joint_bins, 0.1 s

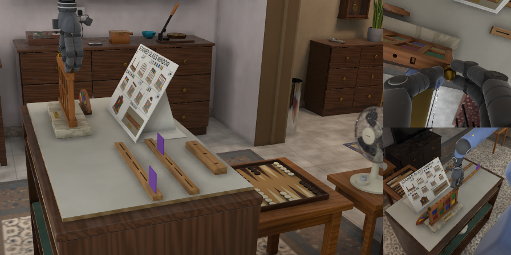R joints 131 37 -121 133 -65 21 -100, 558 -158 262, 0 0 -100, 21 -98 0, 12, tips 0 -17 176, 15 15 177, -15 20 178. Torso joints 686. Base. Camera 349 -1748 610, 36 87 -34, 93 -37 4

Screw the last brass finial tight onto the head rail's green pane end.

127 129 129 128 127 128 164 0 128 128 128 128 128 128 128 128 128 128 128 128 128
